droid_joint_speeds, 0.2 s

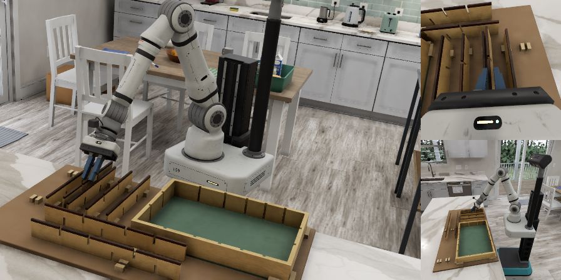R joints 21 20 131 113 23 40, 570 -109 87, 67 13 -73, 19 -98 0, 14. Torso joints 539. Base. Camera 1666 880 835, -82 -44 -38, -50 86 11

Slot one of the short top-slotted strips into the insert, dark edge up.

[0.00, 0.00, 0.00, 0.01, 0.00, -0.01, 0.99, 0.000, 0.000, 0.000, 0.00]
